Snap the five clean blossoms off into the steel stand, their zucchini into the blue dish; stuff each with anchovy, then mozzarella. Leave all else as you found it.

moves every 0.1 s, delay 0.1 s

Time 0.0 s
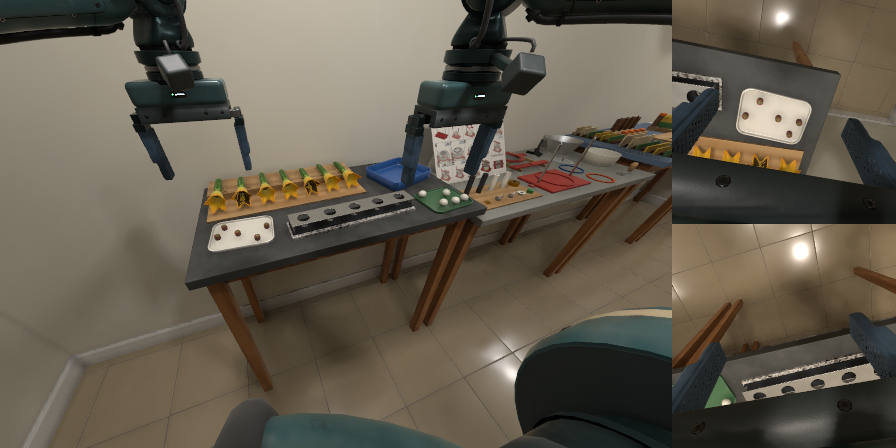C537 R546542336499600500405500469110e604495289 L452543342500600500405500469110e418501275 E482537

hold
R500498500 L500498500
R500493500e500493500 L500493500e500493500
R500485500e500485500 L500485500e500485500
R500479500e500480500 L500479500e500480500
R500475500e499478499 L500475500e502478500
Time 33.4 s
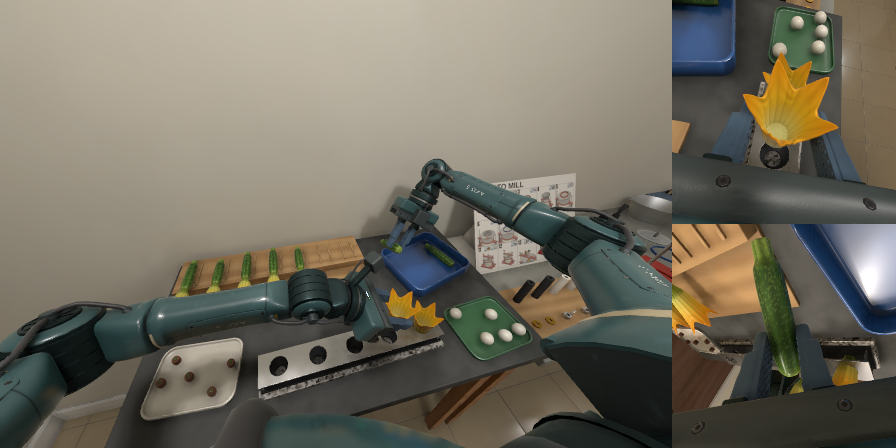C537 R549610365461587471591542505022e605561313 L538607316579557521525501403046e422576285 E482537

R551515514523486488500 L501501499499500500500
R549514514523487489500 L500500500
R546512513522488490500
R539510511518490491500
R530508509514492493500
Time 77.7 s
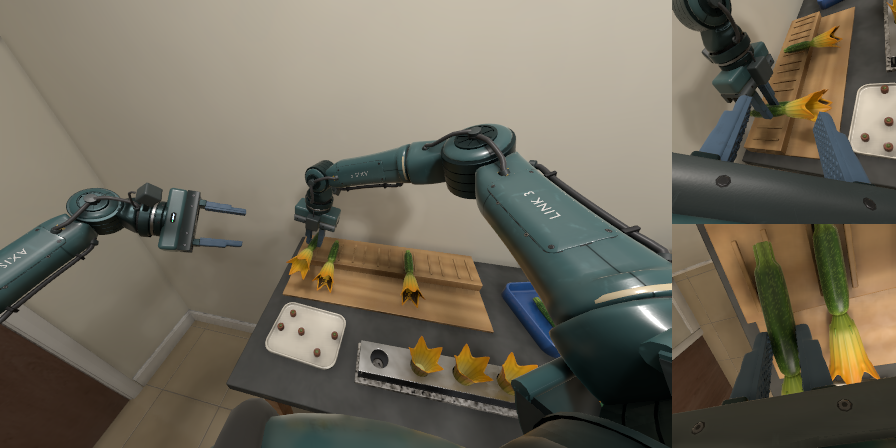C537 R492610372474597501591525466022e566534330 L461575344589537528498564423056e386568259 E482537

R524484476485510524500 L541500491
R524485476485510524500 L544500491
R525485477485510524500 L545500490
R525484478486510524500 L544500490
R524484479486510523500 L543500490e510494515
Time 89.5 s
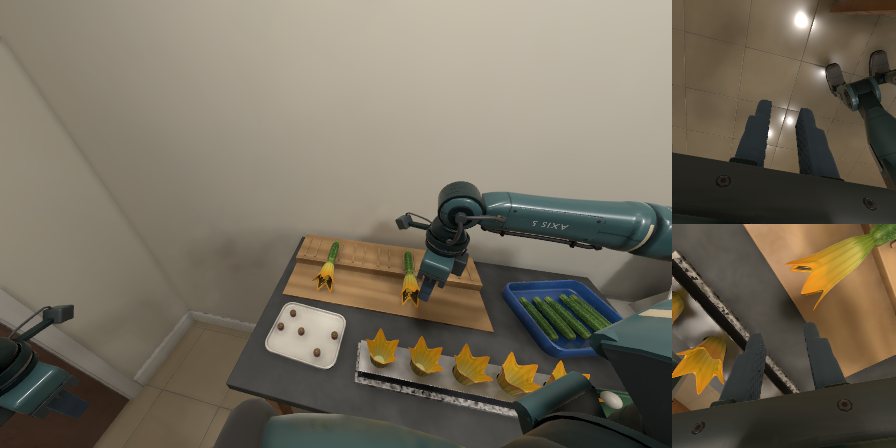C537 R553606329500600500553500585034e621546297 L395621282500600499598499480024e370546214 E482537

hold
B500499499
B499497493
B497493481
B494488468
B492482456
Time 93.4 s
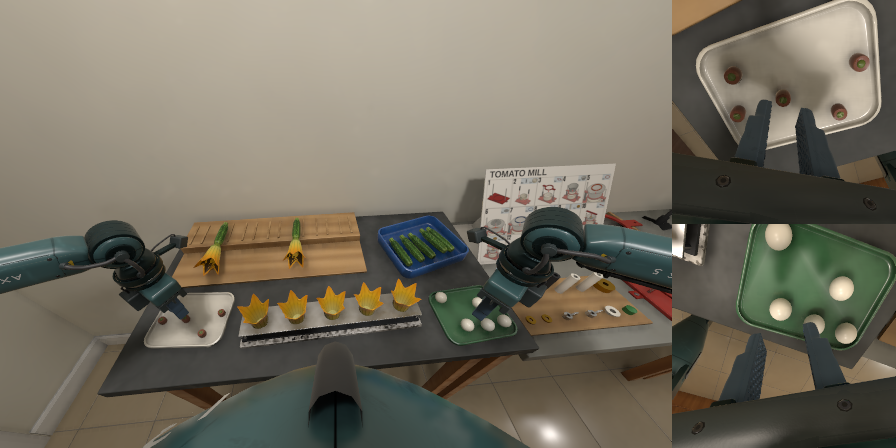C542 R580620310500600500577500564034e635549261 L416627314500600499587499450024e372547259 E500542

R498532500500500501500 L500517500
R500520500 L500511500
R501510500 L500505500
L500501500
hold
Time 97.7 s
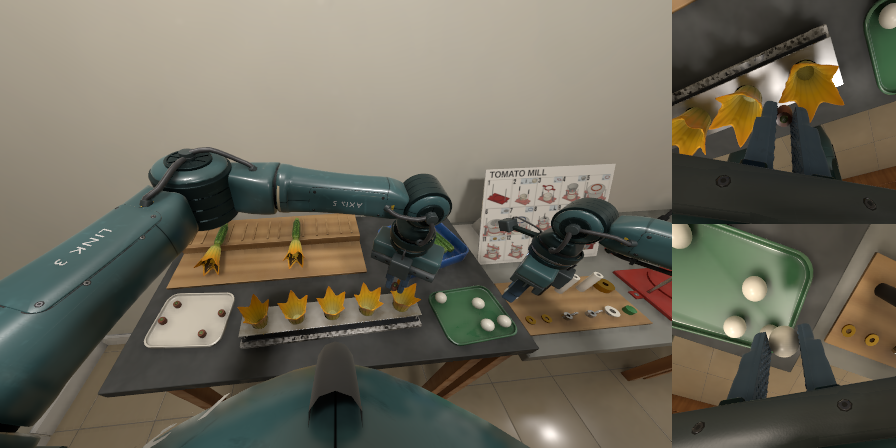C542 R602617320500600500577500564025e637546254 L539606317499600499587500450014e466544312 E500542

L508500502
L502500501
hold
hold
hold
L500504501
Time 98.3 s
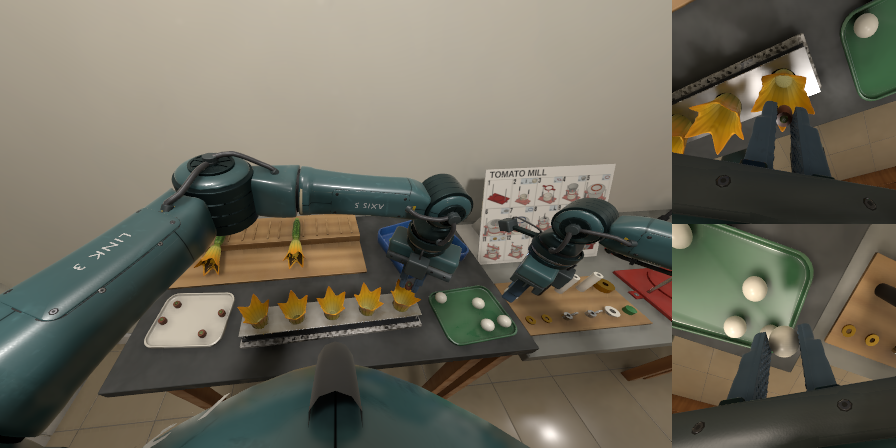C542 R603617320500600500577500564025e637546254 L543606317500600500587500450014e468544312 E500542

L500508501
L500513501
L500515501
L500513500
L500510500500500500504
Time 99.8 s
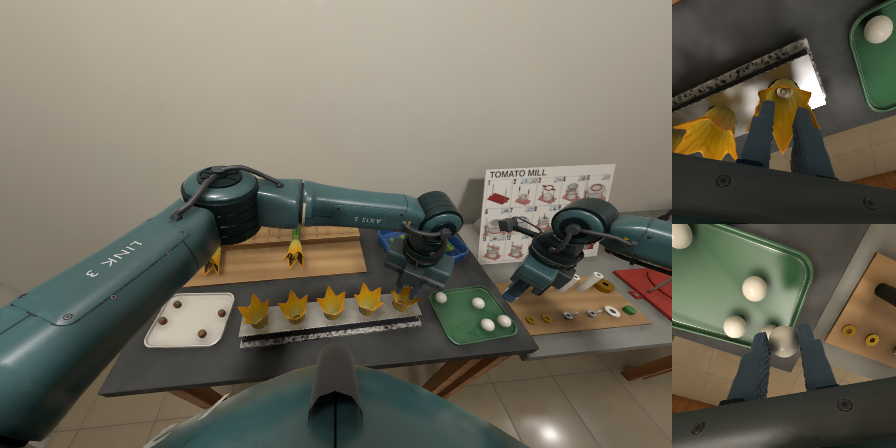C542 R602617320500600500577500564025e637546254 L543613318500600500587500450018e468547311 E500542

R475495498 L494481500
R464492498 L486481500500500500505
R454489498499500500500 L470488501
R448488498 L454497502
R446488498e485499536 L444502503
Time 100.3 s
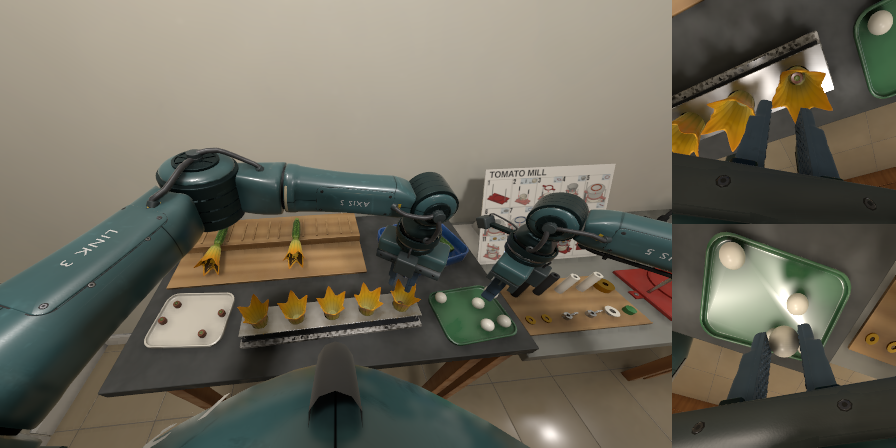C542 R584613319500600500577500564025e633547266 L533605318500600500587500450023e454543314 E500542

R446488497e482496538 L440502502
R446488497 L438502502
R447489497 L438502502
R452492498 L438502502
R459496498 L438502502
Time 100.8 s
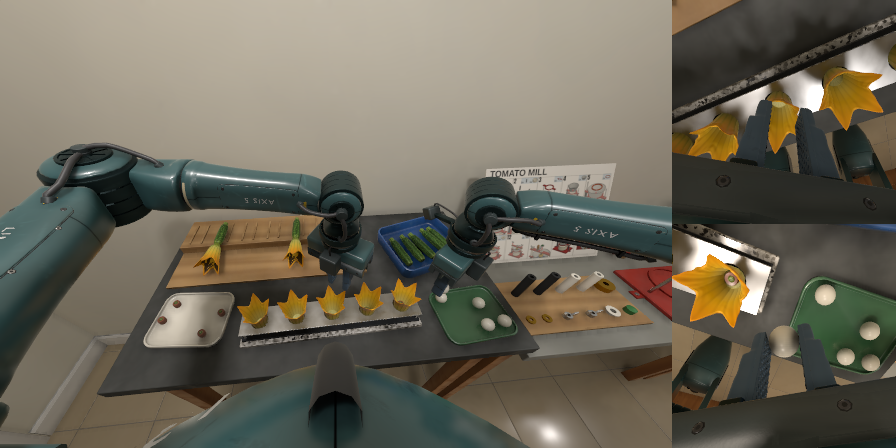C542 R554606318500600500577500564025e620546287 L500606319501600500587499450023e421542310 E500542

R472499498 L439501502
R483501499 L438501502e448496470
R492501500 L439502501
L439503501
R500500500 L439507502
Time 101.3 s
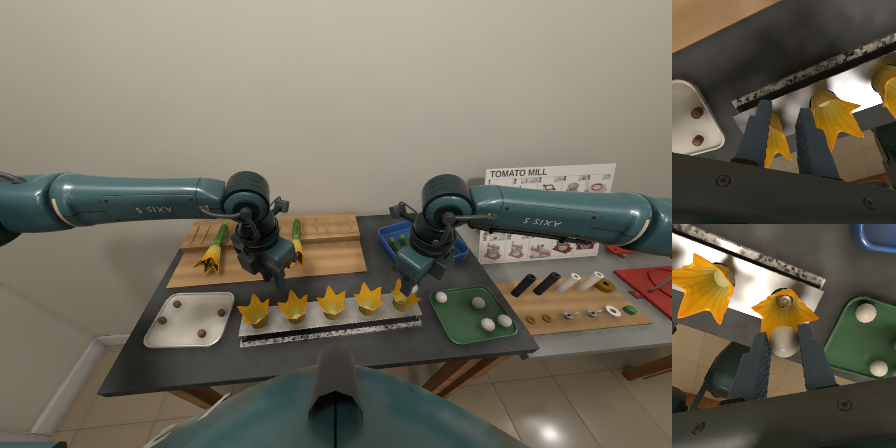C542 R542606317500600500577500564025e614547293 L466607321501600500587500450023e393541293 E500542

L439511502
L441515502
L442518502e476503462
L442519502e481501465
L442519502
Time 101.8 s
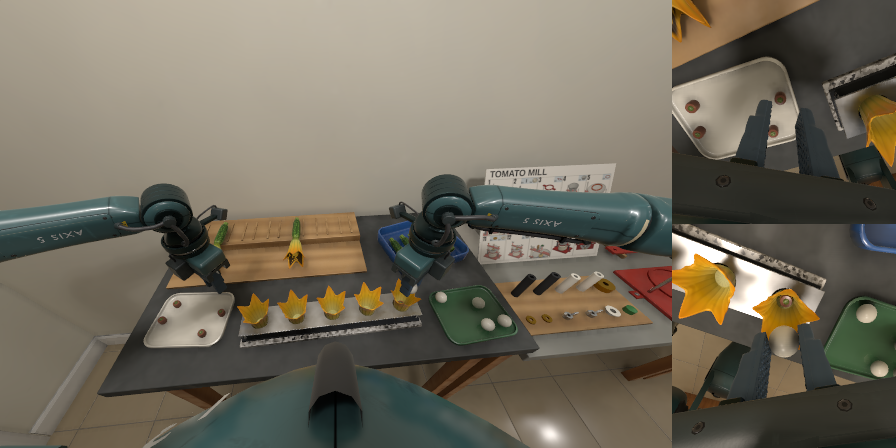C542 R543606317500600500577500564025e614547293 L432615322500600500587500450023e377544270 E500542

L446518502
L453515502
L466511501
L480507501
L491502501
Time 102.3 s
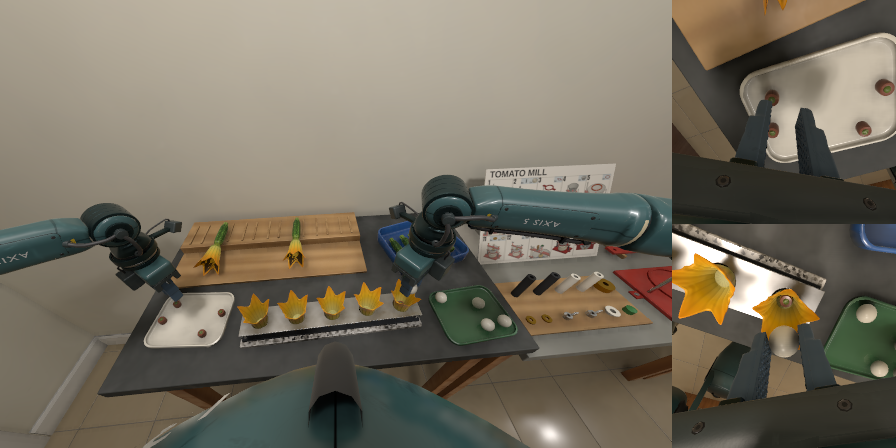C542 R543606317500600500577500564025e614547293 L408623323500600500587500450023e372546260 E500542

hold
L500500500
hold
hold
R499502501 L501505500
R499505503 L501510500
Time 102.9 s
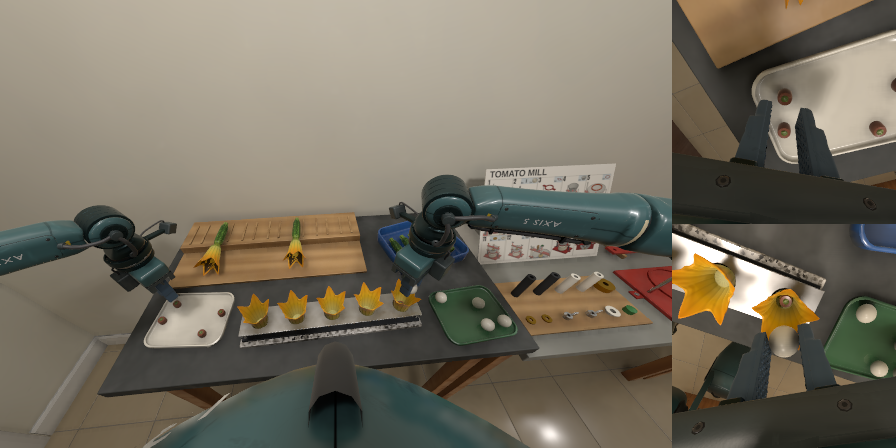C542 R542606317500600500577500564025e614547293 L406623323500600500587500450023e372546260 E500542

R498510504 L500517500
R498513503 L500521500
R499512501 L501519500
R500508501 L500513500
R500504500 L500506500499500500500
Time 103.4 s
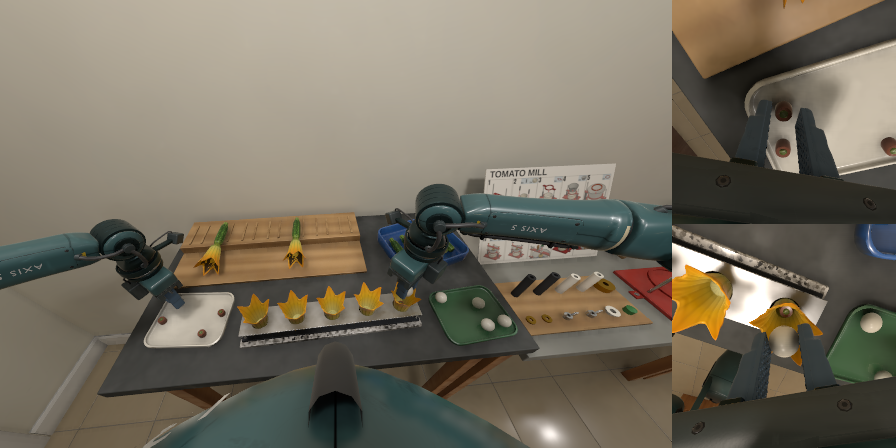C542 R542612319500600500577500564025e613550294 L407633323500600500587500450023e373548262 E500542

L500502500
hold
R501500500500500500504 L500500500500500500497
L500499500500500500496
hold
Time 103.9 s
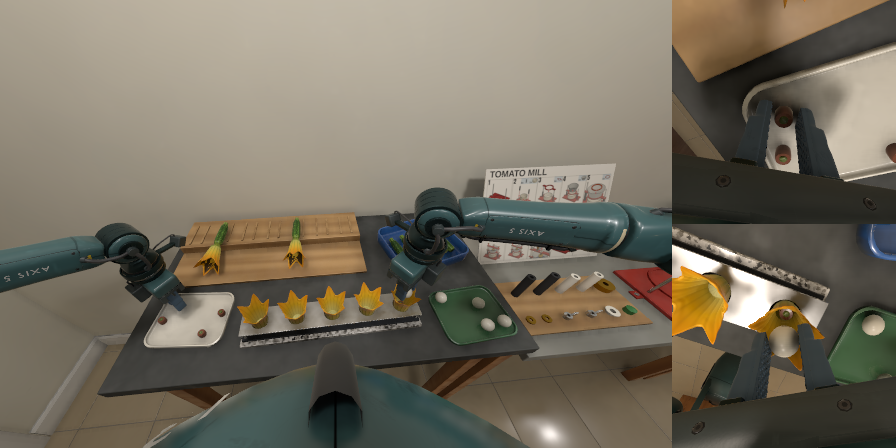C542 R542612319500600500577500564029e613550294 L407634323500600499587500450019e374548263 E500542

L500500500501500500497
hold
L500500500500500500497
hold
hold
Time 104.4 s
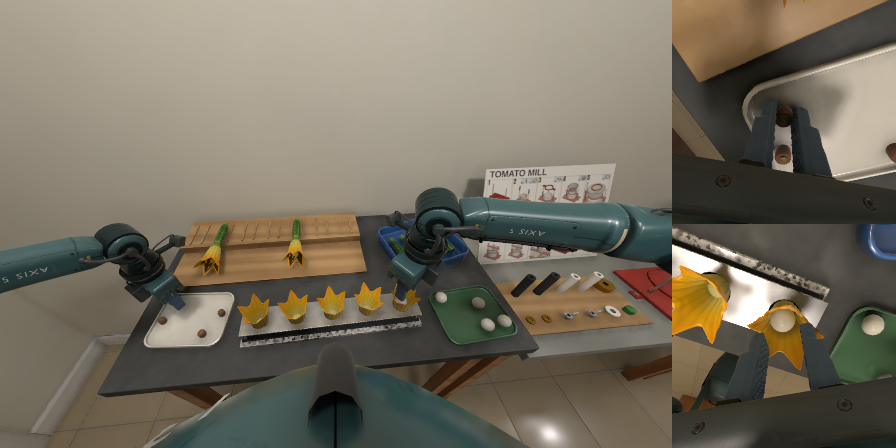C542 R542612319500600500577500564029e613550294 L407633323500600500587500450015e373548262 E500542

hold
hold
R500493500 L500494500
R500486500 L502487500
R504482501 L508480499
R512483501500500500505 L516476499
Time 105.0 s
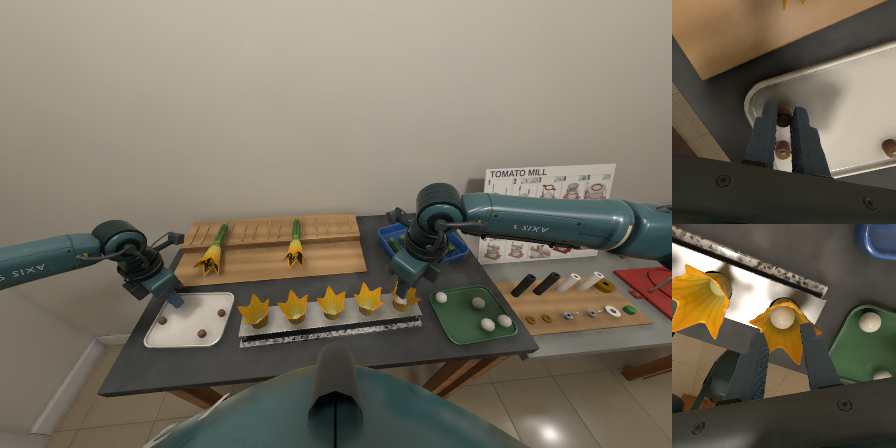C542 R543607319500600500577500564029e614548293 L408628323500600500587500450014e373547261 E500542

R526494502 L530477498
R538506504 L544479497e507493520
R548515505 L551480498
R554520505 L554479498
R556522505e523499464 L554479497
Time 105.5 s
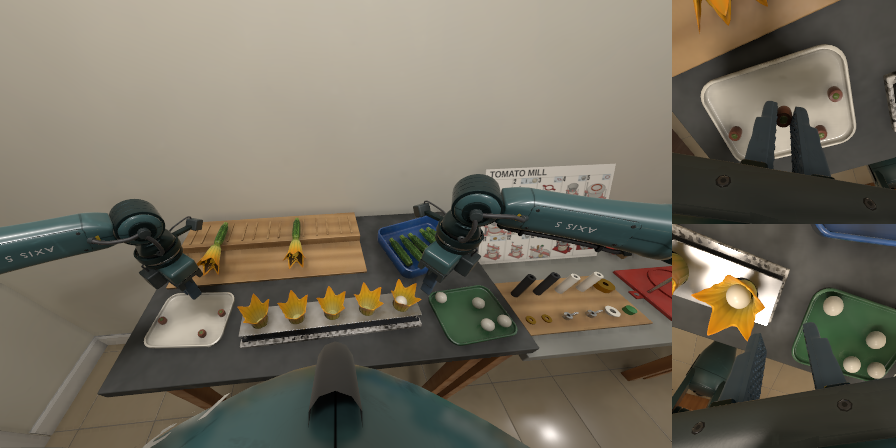C542 R561609321500600500577501564034e626548278 L428617322500600500587500450014e377544272 E500542

R555523505 L554479496
R550521505 L554482497e525492537
R544519504 L556485497
R532513503 L557490497
R519508502 L558495497
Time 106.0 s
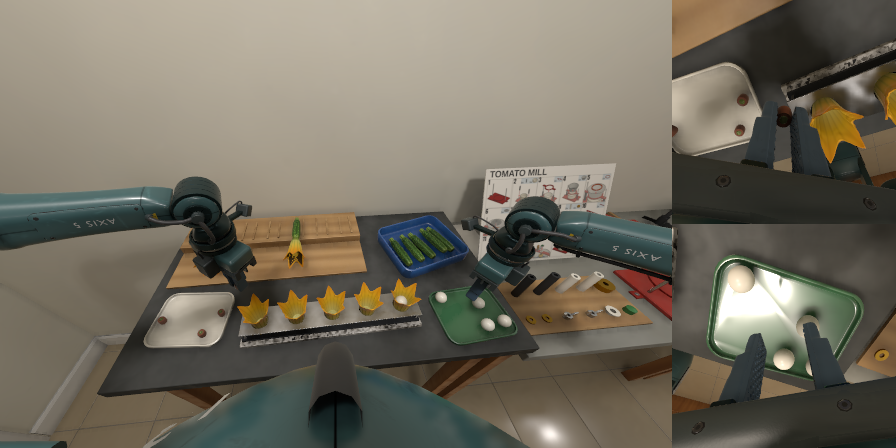C542 R589621323500600499577501564034e634548264 L459607320500600500587500450014e393541293 E500542

R508503501 L558498497
R502501500 L557499497e548498532
L558499497
R500500500 L559498497
L559499496
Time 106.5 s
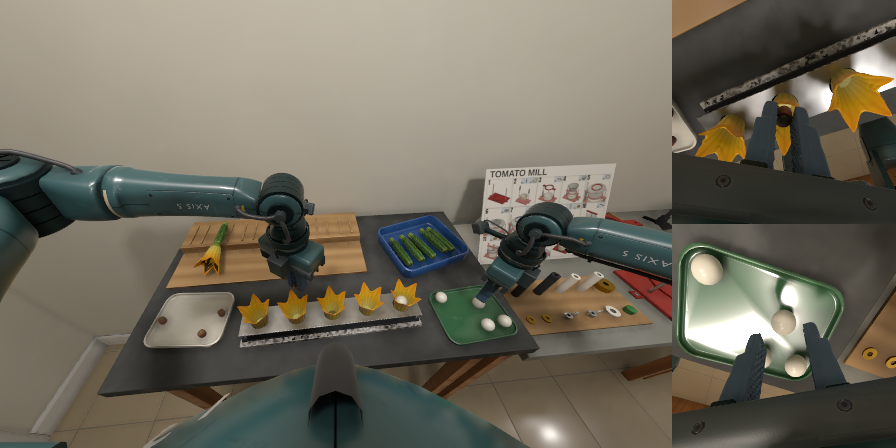C542 R592622323500600499576501564034e634548263 L491606318499600499587500450014e420541310 E500542

L557499496
L552499497
L545499498
L532499498
L519500499
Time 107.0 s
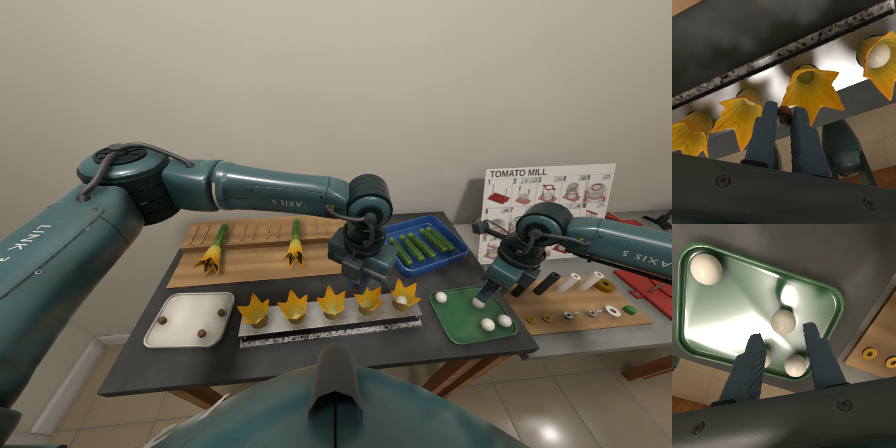C542 R592622323500600499577500564034e634548263 L520605316500600499587500450014e446542314 E500542

L508500500
hold
hold
hold
hold
R500505500 L500504500
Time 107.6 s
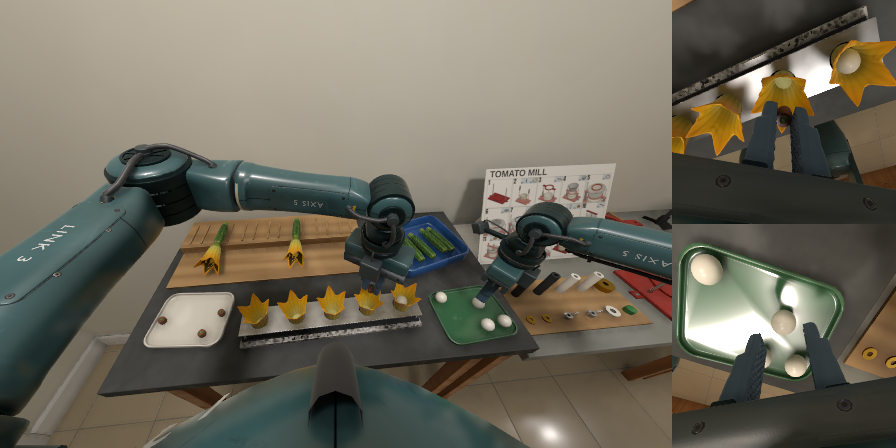C542 R592622323500600499577501564034e634548263 L523605315500600499587500450014e448543314 E500542

R500511500 L500508500
R500518499 L500513500
R500522499 L500516500
R500520499 L499514500
R501514500 L499510500
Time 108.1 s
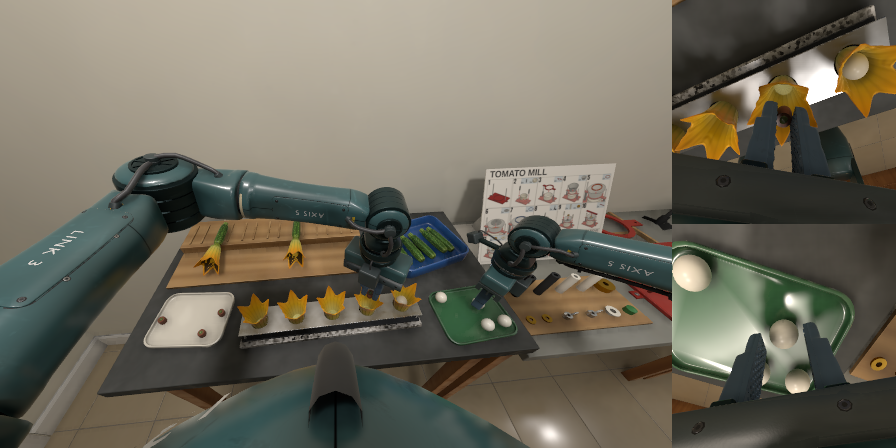C542 R592631323500600499576501564034e633551265 L523612315500600499587500450014e448546314 E500542

R500507500 L500505500
hold
hold
R500500500500500500497 L500500500500500500504
R501500500500500500496
hold
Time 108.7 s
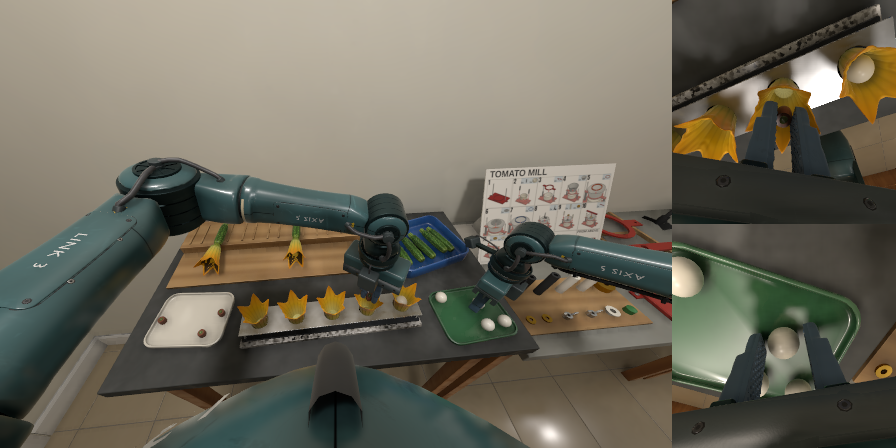C542 R592633323500600499576500564030e633551265 L523613315500600499587500450018e448547314 E500542

R500500500500500500497
hold
R500500500500500500497
hold
hold
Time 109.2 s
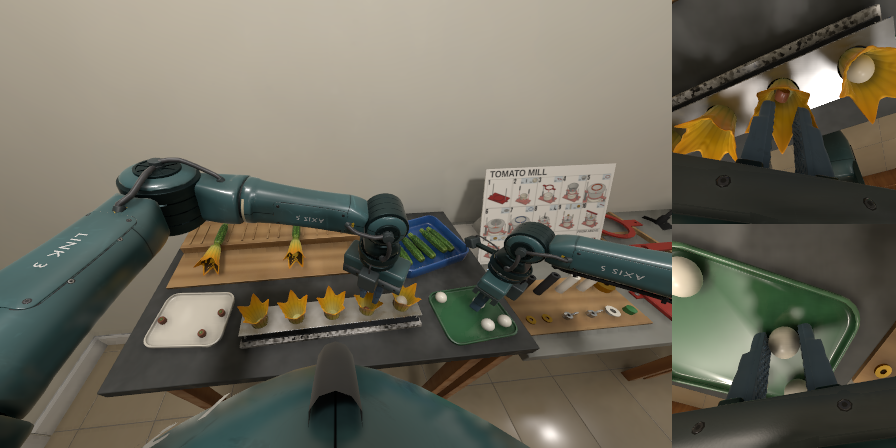C542 R592633323500600499576500564026e633551265 L523613315500600499587500450018e448547314 E500542

hold
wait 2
R500494500 L500494500
R499487499 L499487500
R494480499 L496481500
R487475499 L490480499500500500505
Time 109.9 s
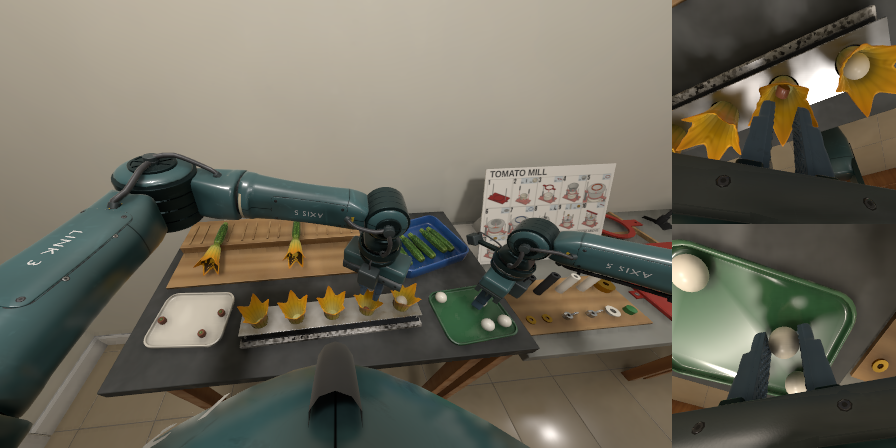C542 R590626322500600500577500564025e633550264 L521607315500600499587500450018e447544315 E500542

R473474498 L478488497500499500500
R461474497 L465496496500498500500
R454474496 L453501495
R452474496e485495529 L446502494500498501500
R452475495e483493531 L444502493500498501500
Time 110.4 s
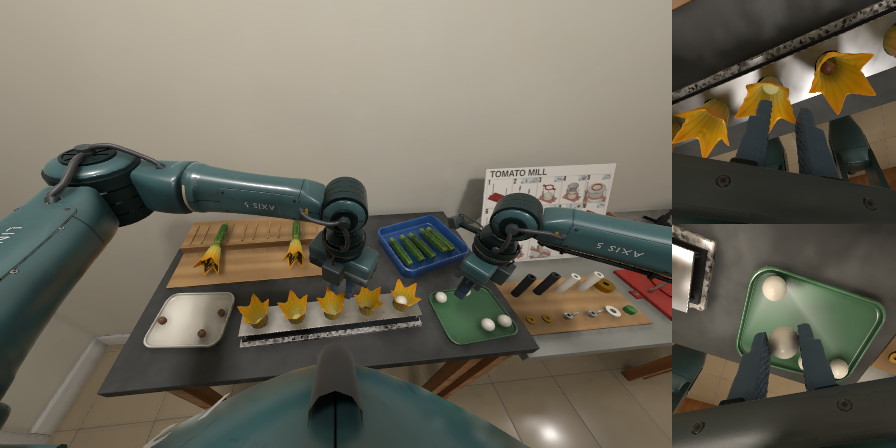C542 R571614321500600500577500564025e629548274 L501606313500600500588500452023e427542312 E500542

R451477495 L444502494500498500500
R449483495 L444502494500498500500
R447488496 L444501494500498500500e448497469
R446494495 L444502493500498501500e451496465
R446497495500500500500 L444502493499498501500e454499460
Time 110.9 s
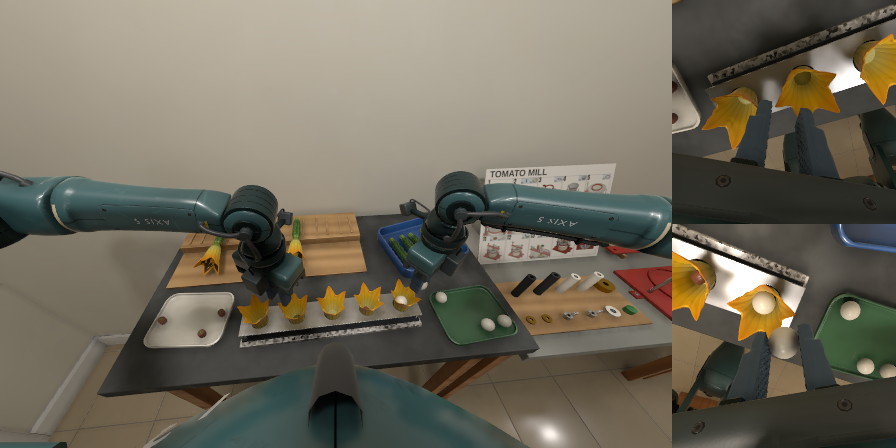C542 R542605318500600500577500564025e613547294 L470606310500600500590500456023e397541296 E500542

R452499496 L444505493499498500500e456503454
R459501496 L445509493500498500500e459504450
R471502497 L448518494500498501500
R484503498 L453526495500498501500
R494503500 L459528495500498501500
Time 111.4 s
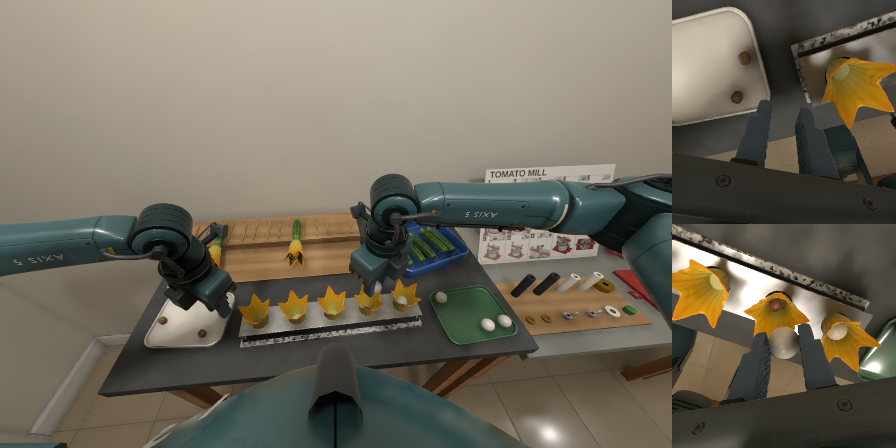C542 R523605317500600500577500564025e597548305 L441614307500600500591500459023e377544271 E500542

L466525496
R500500500 L476518498500499500500
L485511499
L493505499
hold
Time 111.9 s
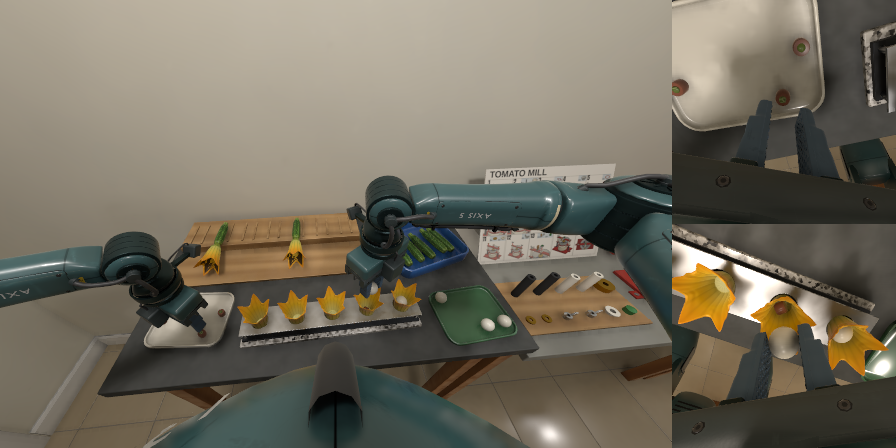C542 R522606317500600500577500564025e597548306 L429623305500600500592500461023e373546261 E500542

hold
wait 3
L501499501
hold
hold
hold
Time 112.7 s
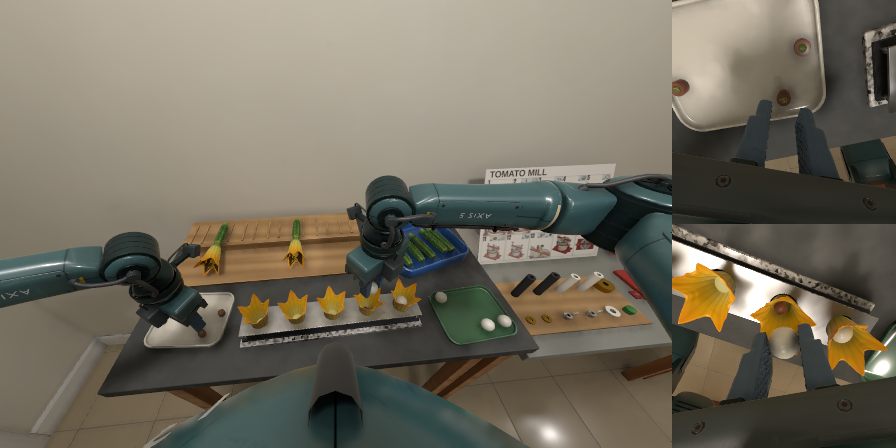C542 R522606317500600500577500564025e597548305 L430623306500600500592500461023e373546261 E500542

R500503500 L500505500
R500506500 L500511499
R499511500 L500518498
R498513499 L499523497
R499511499 L499520499500499500500
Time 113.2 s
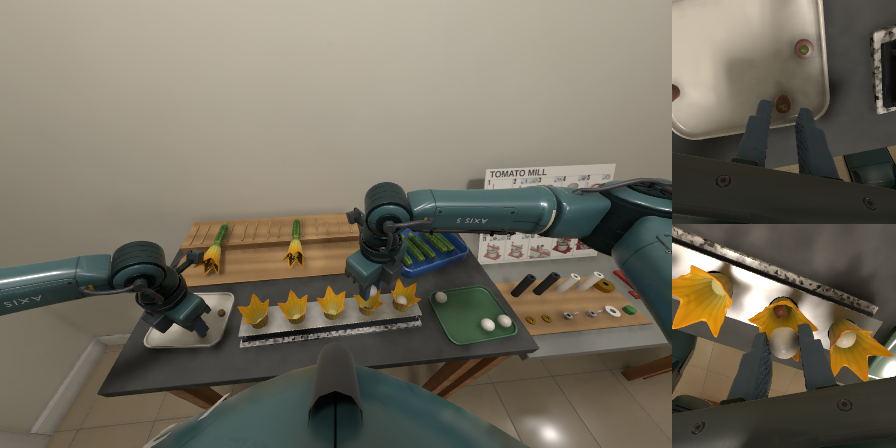C542 R522610316500600500577500564025e596550306 L430630305500600500592500461023e373548262 E500542

R500508500 L500513500
R500504500 L501506499
L500502500
hold
R500500500500500500504 L500500500500500500497
hold
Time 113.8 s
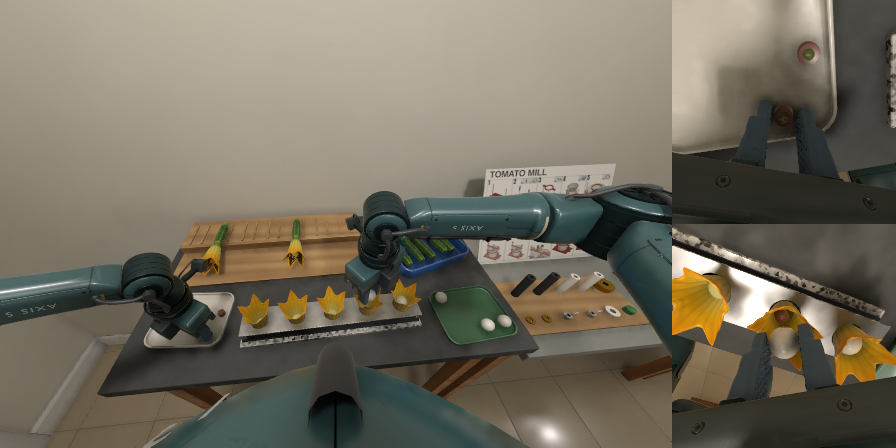C542 R522612316500600500577500564025e596551305 L430634305500600500592500462023e374549263 E500542

hold
L500500500500500500497
hold
L500500500500500500497
hold
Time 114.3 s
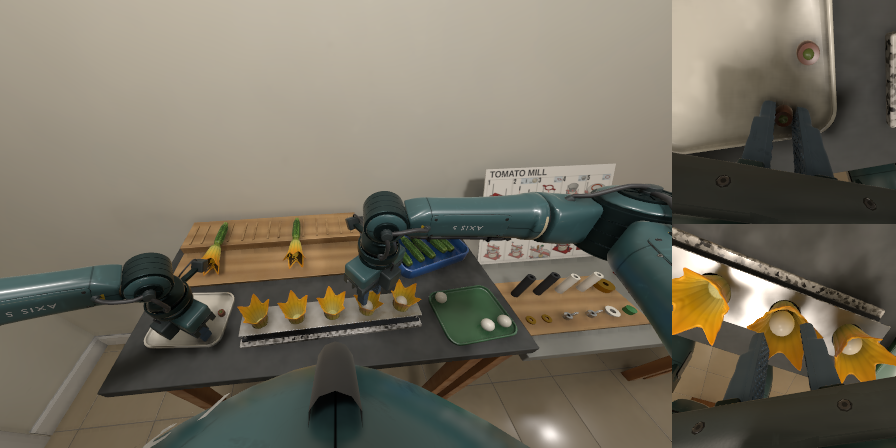C542 R522612316500600500577500564029e596551305 L430634305500600500592500462015e374549263 E500542

hold
hold
hold
R500494500 L500494500
R501488500 L501486500
R504482500 L506477501e500492501
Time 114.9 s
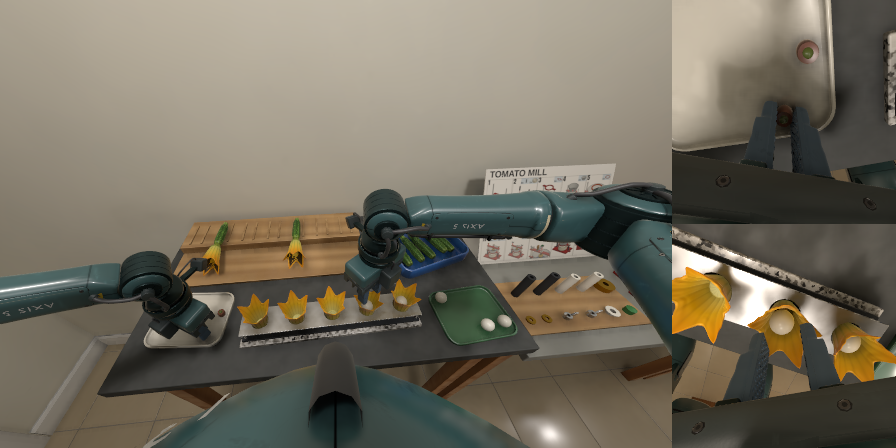C542 R522609316500600500577500564029e597550305 L430630305500600500592500462014e374549263 E500542

R509481499500500500505 L514470502e502491507
R521489498500499500500 L527464504e507491519
R533498497500498500500 L537463505e513490531
R545504496499498500500 L543464505
R553507495499497500500 L547469506
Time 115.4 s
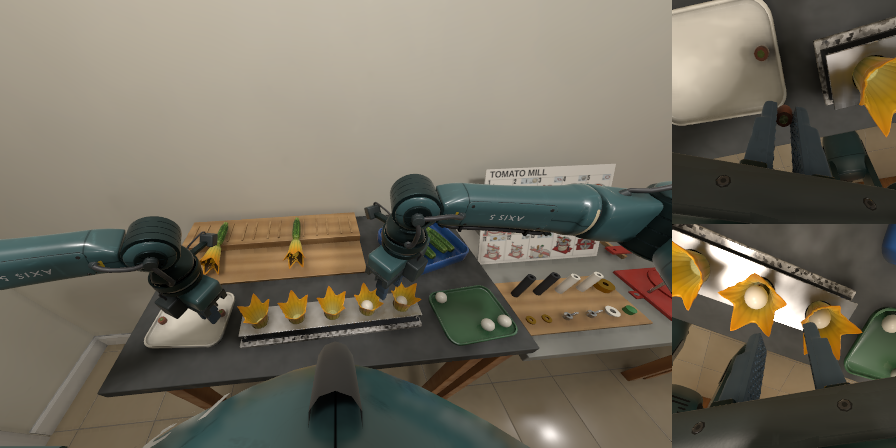C542 R536605315500600500575500566034e610547297 L446612307500600500592500462014e379543275 E500542

R555509495500497500500e542499459 L551480506
R555511495500497499500e538497457 L555490507
R553515495500497499500 L556496507
R552519495500497500500 L556498507
R552520495500498500500 L557499507
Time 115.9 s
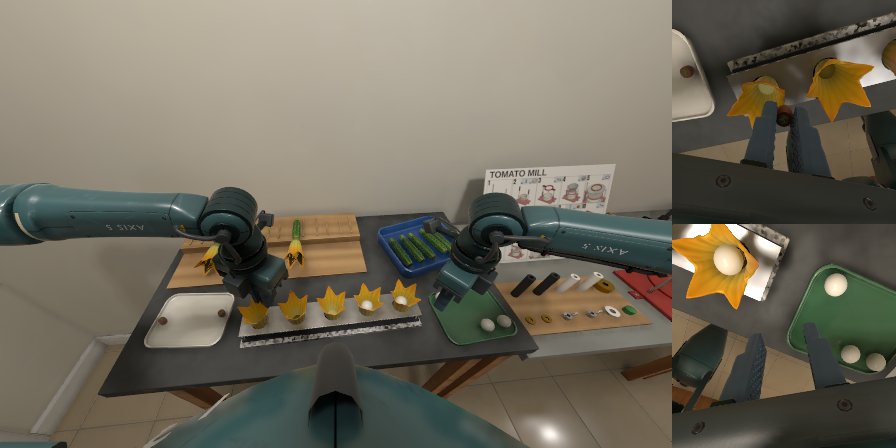C542 R566613312500600499571500570034e630548273 L475606310499600500592500462014e401541300 E500542

R551520496500498500500 L556499507e554500531
R545519496500498500500 L551499506e548497523
R538517497500498500500 L544500506
R527511498 L531500504
R516506499500499499500 L518499502
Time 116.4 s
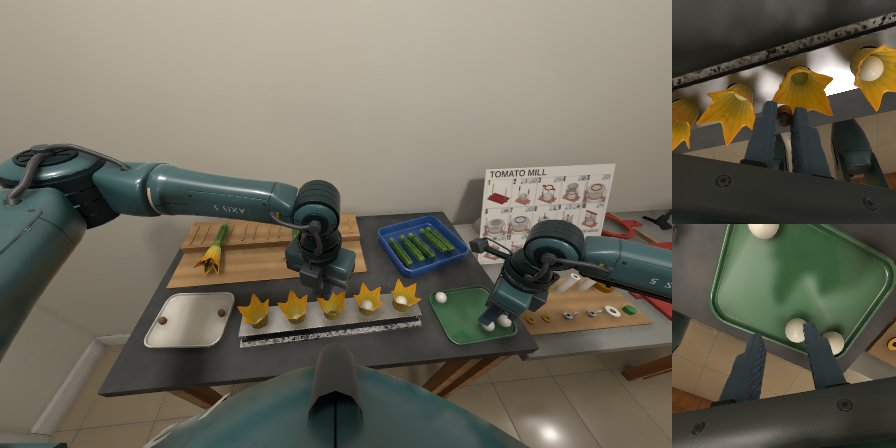C542 R589622310500600499569501573034e636547255 L501605313499600499592500462014e426541312 E500542

R507503499 L508500501
hold
hold
hold
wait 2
R499500501 L499501499
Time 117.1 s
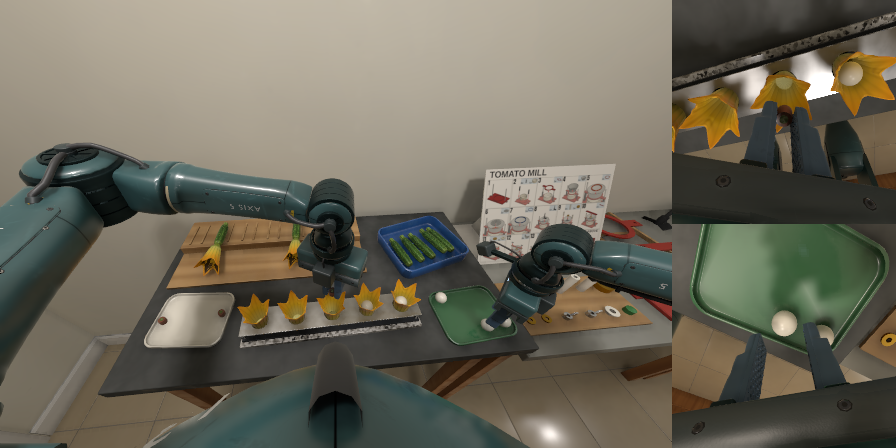C542 R591623310501600499568500573034e637547254 L503606313500600500592500462014e428541312 E500542

hold
L499500500
hold
hold
R500504500 L500504500
R500510500501500501500 L500508500
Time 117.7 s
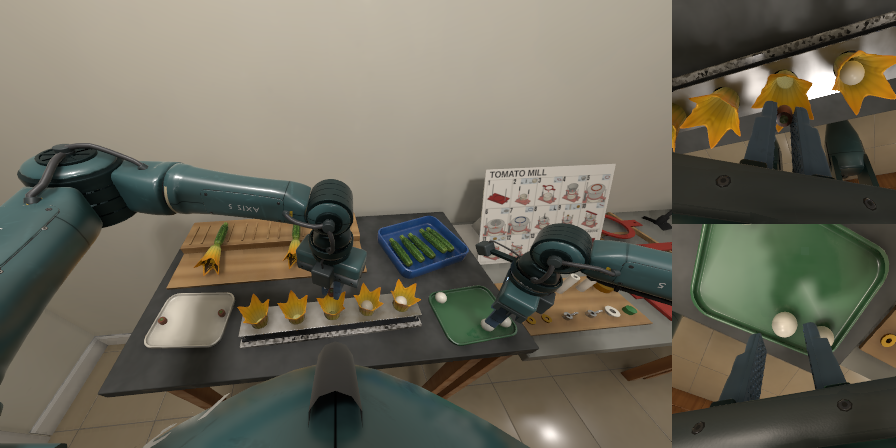C542 R591623310501600499568500573034e637548255 L503606313500600500592500462014e428542312 E500542

R500517500 L501513500
R501521500 L501516500
R500518500 L501514500
R499512500 L500510500
R500506500 L500505500
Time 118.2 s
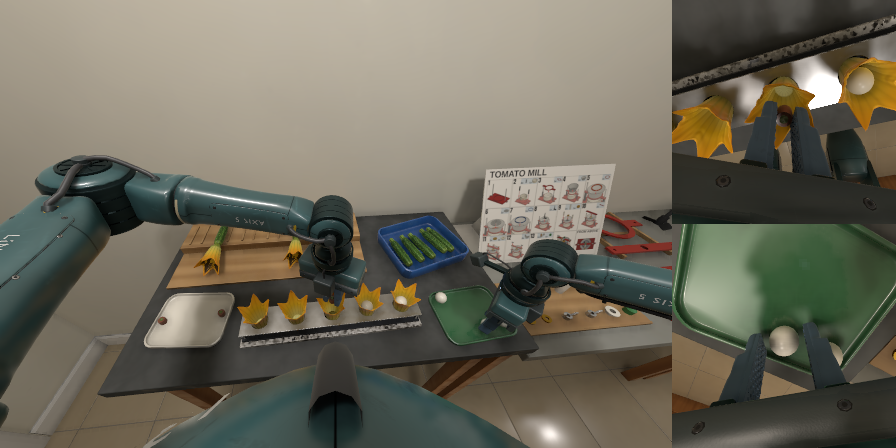C542 R591632310500600500568500573034e636550256 L503613313500600500592500462014e429546312 E500542

hold
R500500500
R500500500500500500497 L500500500500500500503
hold
R500500500500500500497
hold
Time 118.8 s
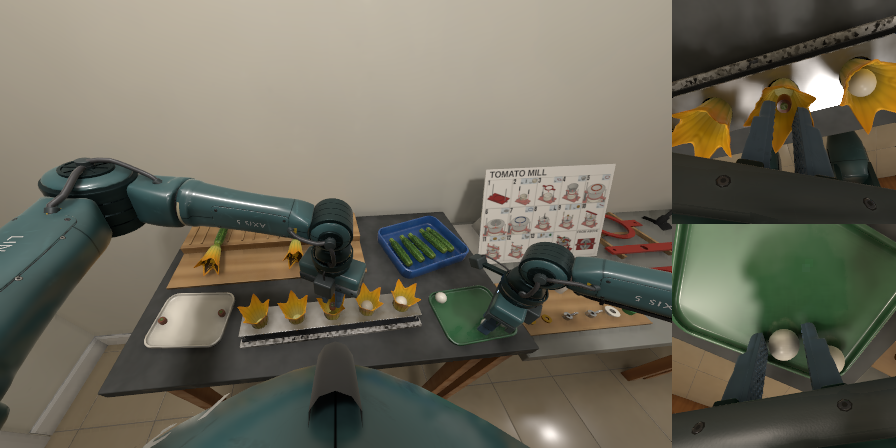C542 R591633310500600500568500573028e636550256 L503614313500600500592500462017e429546312 E500542

R500500500500500500497
hold
hold
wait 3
R500494500 L500494500
R500486500 L499487500
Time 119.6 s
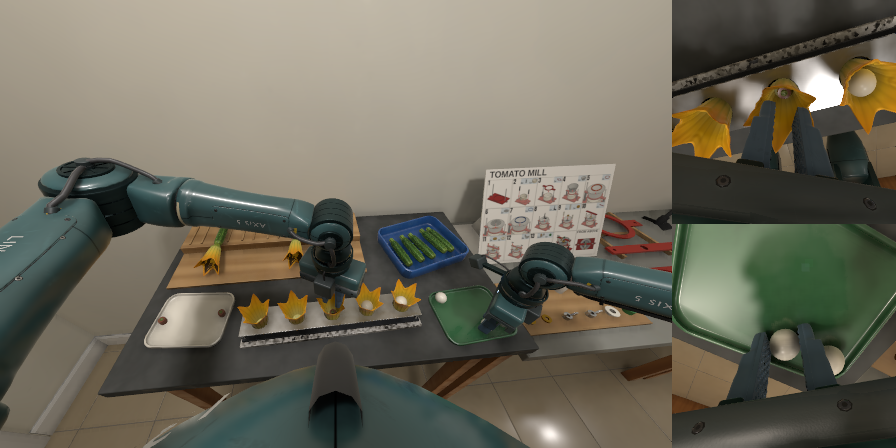C542 R591632310500600500568500573026e636550256 L503613313500600500592500462017e428545312 E500542

R497473500 L496481500
R493464500 L490480499500500500506
R481462501 L478488499
R468466501 L464497499
R455474502e491495533 L452501499
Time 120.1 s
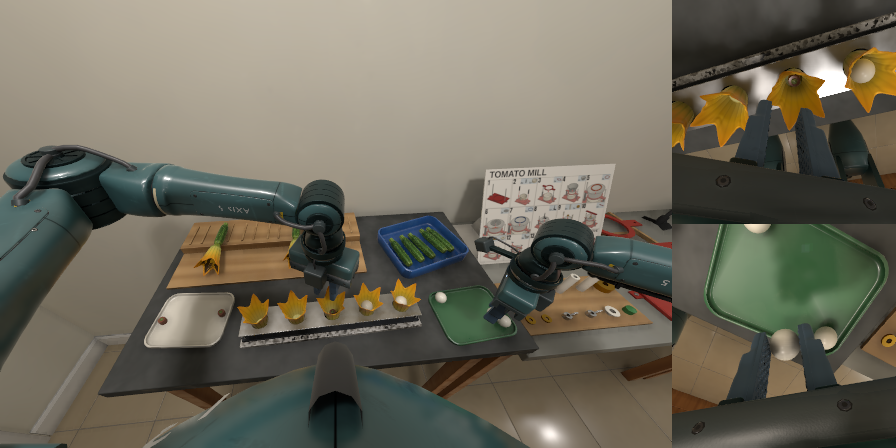C542 R585616310500600500568500573026e635547258 L496605313500600500592500462023e418542309 E500542

R448483502 L446502499
R446487502 L444502498
R445489502 L443503498e452497464
R445488503 L443503498
R445488503 L444503498
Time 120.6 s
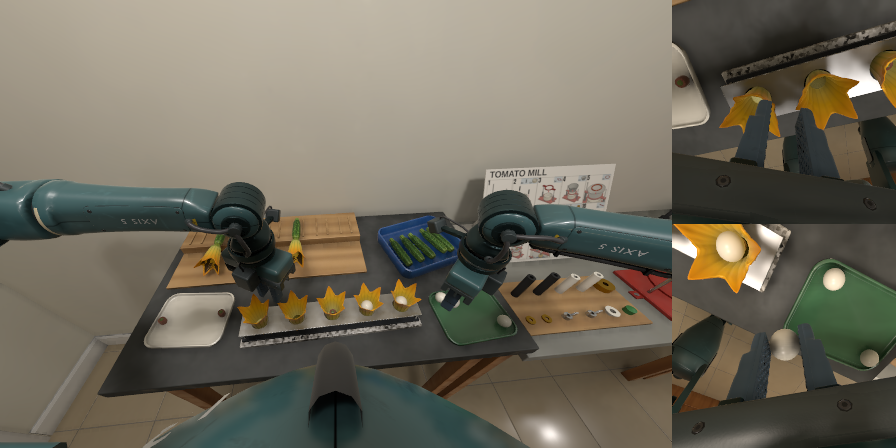C542 R553606312500600500568500573026e623547284 L462607312500600500592500462023e391541291 E500542

R445488502 L445507498
R445488502 L444511499
R445488503e453494536 L446516499
R445488503e449490532 L447519498
R446490503 L447520498
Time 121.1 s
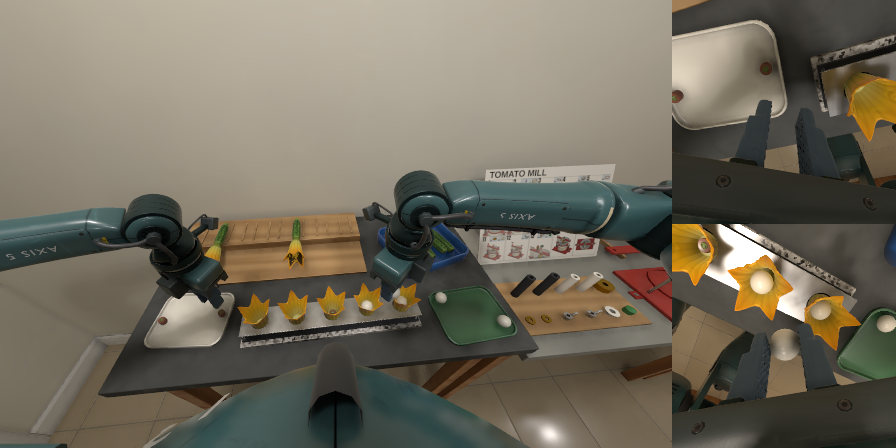C542 R525600313500600500568500573026e597544305 L435613312500600500592500462023e374544265 E500542

R450494502 L448520498
R460506501 L453518499
R471518501 L460515499
R484520501 L472510500
R493515501 L483506500
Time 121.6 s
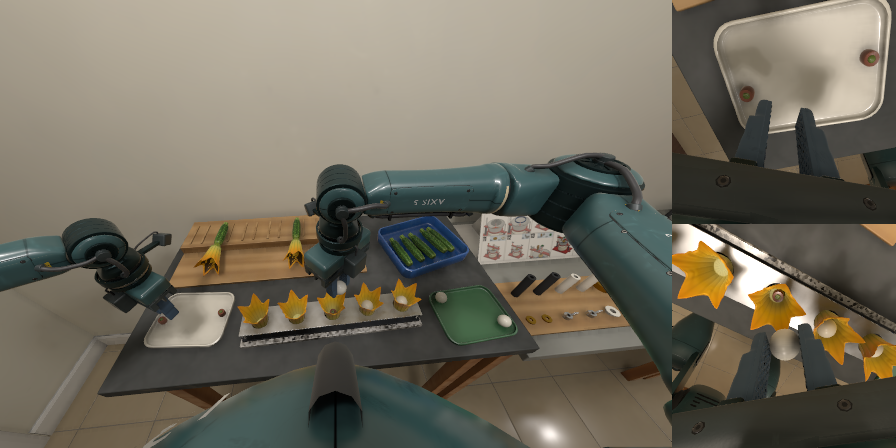C542 R502603314500600500568500573026e578546312 L409622311500600500592500462023e370545250 E500542

R498508501 L492503500
hold
hold
hold
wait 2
L501499500
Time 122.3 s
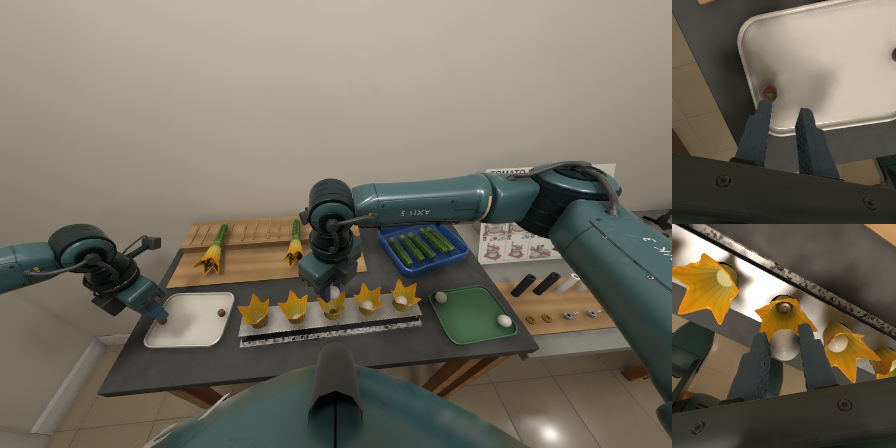C542 R502605314500600500568500573026e578547312 L407623311500600500592500462023e370545249 E500542

hold
hold
hold
R500501500 L496502502
R500502500 L491505503
R500504500 L491513503
